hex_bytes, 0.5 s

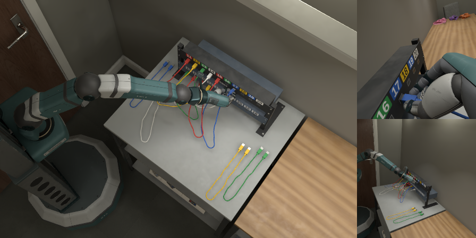R 199 1468 732, 56 56 62, 75 -1 -67, 2, tips 14 35 123, 16 58 125, 6 45 62. Base. Camera 2480, -1 92 38, 100 1 0

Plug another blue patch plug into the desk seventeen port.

81D7F78278218037F0FFF800800800800800800800800800800800800
